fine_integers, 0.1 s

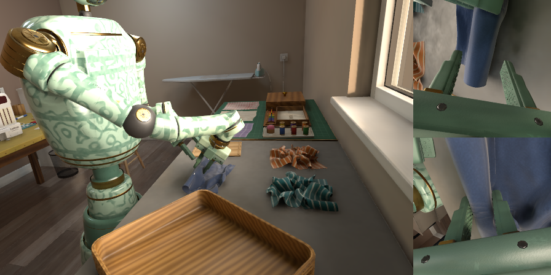R 379 33 41, -57 7 -82, 82 -3 -58, 26. L 345 108 70, 66 -23 -71, -73 1 -68, 51. Base. Camera 670 -792 454, -28 90 -33, 96 27 -8
37923,3316,4149,-18932,-18052,5318,2563,34525,10755,6981,-17489,19426,-9349,5121,0,0,0

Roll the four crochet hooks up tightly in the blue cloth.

37697,3295,3615,-18427,-17508,6050,2302,34743,9106,6497,-17331,19332,-9444,5121,4,-16,-2
